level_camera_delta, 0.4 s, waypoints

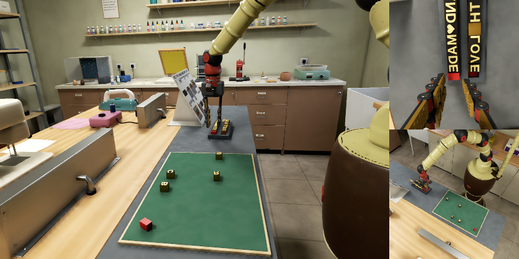R 72 323 1059, 0 100 -1, 98 0 -22, 31. Base. Camera 400, -1 32 95, 100 4 0

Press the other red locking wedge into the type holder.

R452477347500516500504 B500500500
